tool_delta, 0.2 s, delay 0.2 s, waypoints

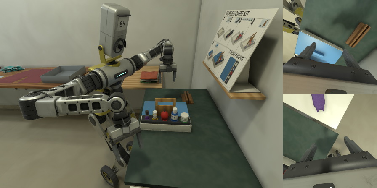R -73 467 382, 14 97 -22, -85 0 -53, 90. L 158 420 929, 0 100 0, 99 0 13, 88. Base. Camera 619, -3 49 87, 100 6 0

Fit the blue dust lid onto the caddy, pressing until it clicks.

done
